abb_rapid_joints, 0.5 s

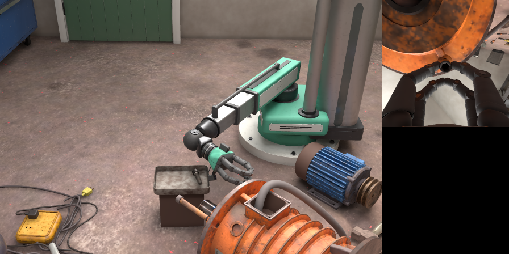R joints -57 107 107 82 -80 163, 248 750 310, -72 68 -13, -62 -72 -31, 17, tips 19 -15 146, 18 17 145, -18 4 143, -18 -6 143. Torso joints 11. Camera 349 1907 1184, 6 -86 -51, -100 -6 -1
MoveAbsJ [-57.1,107.0,107.0,82.5,-79.9,162.9], vmax, fine, tool0;
g_MoveTo 16.8;
Set_thumb [18.9,-15.5,145.9];
Set_index [18.4,17.3,145.3];
Set_middle [-18.4,3.7,142.8];
Set_ring [-18.4,-6.2,143.4];
Set_torso [11.4];

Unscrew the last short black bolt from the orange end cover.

MoveAbsJ [-57.3,101.3,101.3,79.5,-79.7,113.9], vmax, fine, tool0;
g_MoveTo 2.1;
Set_thumb [17.9,8.3,134.2];
Set_index [18.4,-15.0,128.5];
Set_middle [-18.4,-20.9,127.0];
Set_ring [-18.4,19.1,127.5];
Set_torso [13.1];
